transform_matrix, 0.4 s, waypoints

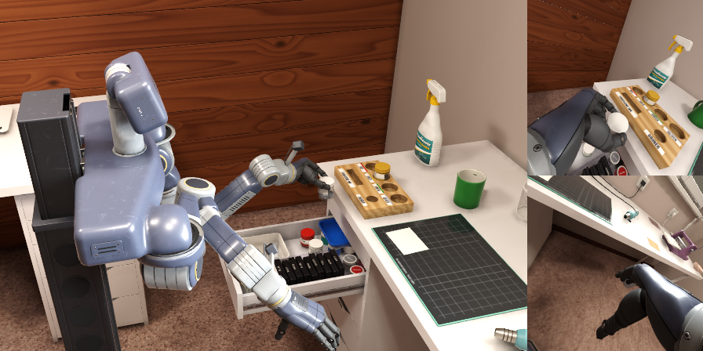R 347 -247 277, 3 1 -100, 92 -39 2, 96, tips 15 -12 123, 21 106 124, 4 106 125, -13 107 122, -28 104 102. L 573 270 324, 79 -20 -57, -24 -97 0, 25, tips 15 -19 124, 15 -73 125, 6 -44 63, -10 -42 56, -22 -42 51. Base. Camera 36 -1090 1254, 21 82 -53, 97 -25 0
right matrix: 0.391 0.920 0.027 0.347 0.920 -0.391 0.011 -0.247 0.020 0.020 -1.000 0.277; gripper: 0.096; thumb: 0.015 -0.012 0.123; index: 0.021 0.106 0.124; middle: 0.004 0.106 0.125; ring: -0.013 0.107 0.122; little: -0.028 0.104 0.102
left matrix: 0.556 -0.243 0.795 0.573 -0.138 -0.970 -0.201 0.270 0.820 0.002 -0.573 0.324; gripper: 0.025; thumb: 0.015 -0.019 0.124; index: 0.015 -0.073 0.125; middle: 0.006 -0.044 0.063; ring: -0.010 -0.042 0.056; little: -0.022 -0.042 0.051
base: 0.000 0.000 0.000

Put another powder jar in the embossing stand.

right matrix: 0.391 0.920 0.027 0.347 0.920 -0.391 0.012 -0.247 0.022 0.020 -1.000 0.277
left matrix: 0.530 -0.399 0.748 0.653 -0.227 -0.917 -0.329 0.230 0.817 0.005 -0.576 0.361; gripper: 0.009; thumb: 0.017 -0.037 0.121; index: 0.017 -0.055 0.121; middle: 0.006 -0.044 0.064; little: -0.021 -0.041 0.052
